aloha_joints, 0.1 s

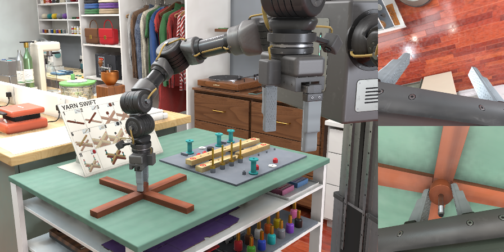R joints 75 50 -112 88 -56 -9 -21, 472 -415 40, 0 0 -100, -52 -85 1, 38. L joints -23 132 26 125 -63 29 150, 401 410 421, 0 0 -100, 0 100 0, 110. Torso joints 895. Base. Camera 744 1009 600, -29 -93 -24, -95 30 -1
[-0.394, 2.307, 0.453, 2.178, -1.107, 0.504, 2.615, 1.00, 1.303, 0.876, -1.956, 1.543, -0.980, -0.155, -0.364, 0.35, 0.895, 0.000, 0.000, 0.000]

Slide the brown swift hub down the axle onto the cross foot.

[-0.393, 2.307, 0.453, 2.178, -1.107, 0.505, 2.615, 1.00, 1.301, 0.879, -1.956, 1.547, -0.977, -0.159, -0.364, 0.50, 0.894, 0.000, 0.000, 0.000]
